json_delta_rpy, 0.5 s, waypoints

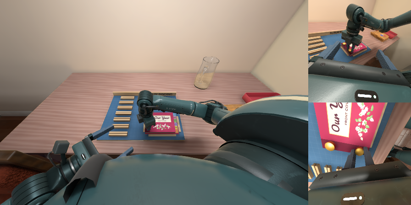R 384 -138 826, 0 0 -100, -100 4 0, 24. L 295 3 983, 32 -93 -20, -95 -33 1, 110. Base. Head -27 46. Camera 101 -36 1332, 62 -31 -72, -45 -89 0

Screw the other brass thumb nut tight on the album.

{"right": {"position": {"x": 0.2, "y": 0.8, "z": -0.9}, "grip": 0.32}, "left": {"position": {"x": 0.2, "y": 0.0, "z": -0.1}}, "base": {"forward": -0.1, "left": 0.0, "turn_left": 0.0}, "head": {"pan": 0.1, "tilt": 0.0}}
